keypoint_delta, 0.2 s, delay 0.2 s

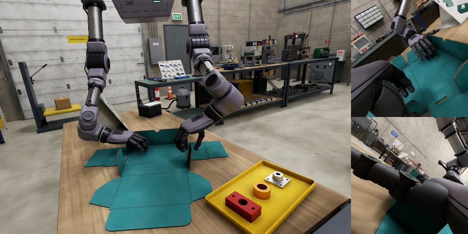R -188 381 754, 47 88 3, 88 -47 4, 59, tips 123 11 37, 24 85 125, 5 85 125, -14 86 121, -36 86 109. L 27 312 637, -18 98 6, 98 17 4, 38, tips 15 -19 125, 23 -72 126, 5 -72 126, -13 -69 122, -33 -70 110. Base. Camera 378, -2 30 95, 100 7 0

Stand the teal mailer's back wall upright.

R499505505505498499497502499t501501501i500500500m500498501r500501501l500500500 L500500476506501488497500489t500499500i500499500m500499500r500496500l499495500 B500500500
